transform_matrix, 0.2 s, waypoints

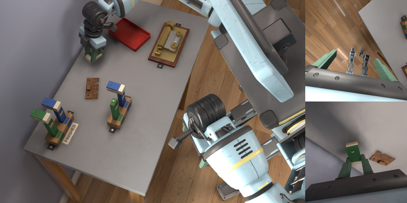R 597 -434 53, 25 9 -96, -36 93 0, 28. L 413 128 238, 0 0 -100, 0 -100 0, 110. Base. Camera 670 418 1127, -19 -46 -87, -94 35 2
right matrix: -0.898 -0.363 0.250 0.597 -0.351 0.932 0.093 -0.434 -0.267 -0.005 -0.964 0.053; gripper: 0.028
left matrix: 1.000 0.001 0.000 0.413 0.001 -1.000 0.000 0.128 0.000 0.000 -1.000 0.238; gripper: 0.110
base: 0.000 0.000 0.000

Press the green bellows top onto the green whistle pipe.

right matrix: -0.832 -0.504 0.233 0.596 -0.487 0.864 0.131 -0.423 -0.267 -0.005 -0.964 0.079; gripper: 0.000
